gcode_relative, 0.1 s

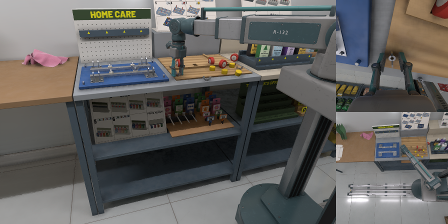R 415 -525 824, 0 0 -100, -95 -31 0, 34. Base. Camera 744 518 1202, -23 -84 -49, -97 25 1

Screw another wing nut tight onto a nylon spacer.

G91 G1 X0.0 Y0.0 Z0.0 A0.1 B-0.2 C0.0 S34.3
